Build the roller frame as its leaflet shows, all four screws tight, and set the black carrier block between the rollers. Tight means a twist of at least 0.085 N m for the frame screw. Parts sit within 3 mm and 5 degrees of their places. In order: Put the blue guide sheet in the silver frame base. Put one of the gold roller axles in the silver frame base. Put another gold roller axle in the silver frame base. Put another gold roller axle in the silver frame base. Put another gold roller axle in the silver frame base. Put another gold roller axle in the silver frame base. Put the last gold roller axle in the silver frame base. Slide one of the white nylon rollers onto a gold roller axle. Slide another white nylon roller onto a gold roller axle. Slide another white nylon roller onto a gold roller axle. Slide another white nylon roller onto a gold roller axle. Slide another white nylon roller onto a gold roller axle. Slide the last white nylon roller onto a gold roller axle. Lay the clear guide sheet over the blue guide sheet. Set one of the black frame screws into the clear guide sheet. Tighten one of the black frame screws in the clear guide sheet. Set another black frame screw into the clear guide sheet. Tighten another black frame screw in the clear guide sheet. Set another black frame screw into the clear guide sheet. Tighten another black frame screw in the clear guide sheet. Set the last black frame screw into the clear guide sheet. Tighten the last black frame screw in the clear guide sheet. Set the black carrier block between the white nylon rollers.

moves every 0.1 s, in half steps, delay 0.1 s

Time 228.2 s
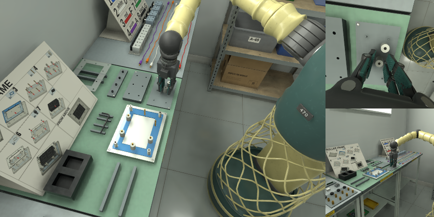C551 R513669416501600500592499460031e562586523

hold
hold
hold
hold
R501498498502500501494
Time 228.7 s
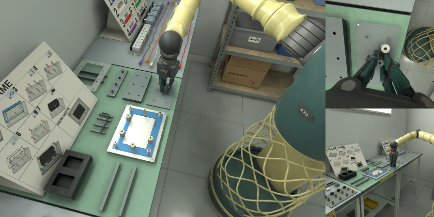C551 R513669417501600500592499460014e562586523

hold
R501498498500500500504
hold
hold
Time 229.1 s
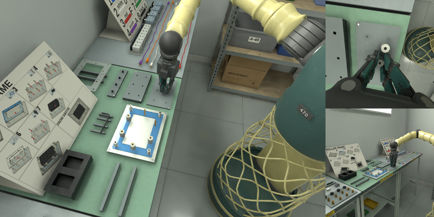C551 R513669416501600500592499460014e562586523

hold
hold
R501484498
R501464498
R502438496
